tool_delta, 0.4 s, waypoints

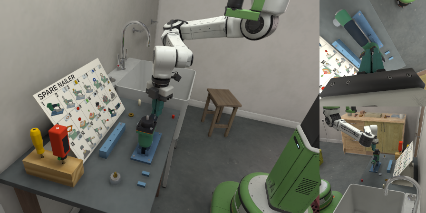R 40 444 686, 1 100 0, 78 0 -62, 8. Base. Camera 657, 6 52 85, 99 -11 0

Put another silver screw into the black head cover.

R498503510499500500492 B500500500
